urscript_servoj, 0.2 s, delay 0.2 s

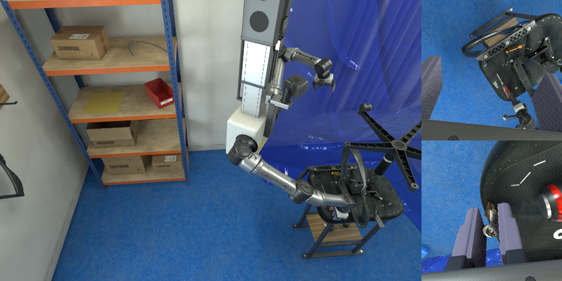R joints 69 -1 -103 37 -93 66 -165, 633 -28 109, 0 0 -100, -43 90 0, 16. L joints 35 124 -5 128 115 -90 -66, 282 451 640, 25 22 -94, 97 -9 24, 94. Torso joints 373. Base. Camera 385 -1086 1585, -37 60 -72, 86 51 -1
servoj([1.2122, -0.0151, -1.7988, 0.6419, -1.6171, 1.1550, -2.8777]) # right
rq_move(211) # right
servoj([0.6073, 2.1712, -0.0817, 2.2342, 2.0061, -1.5698, -1.1601]) # left
rq_move(0) # left
set_torso([0.373])
set_base([0.000, 0.000, 0.0000])

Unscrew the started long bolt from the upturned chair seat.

servoj([1.2156, -0.0134, -1.7980, 0.6465, -1.6161, 1.1582, -2.9109]) # right
rq_move(222) # right
set_base([0.000, 0.000, 0.0001])
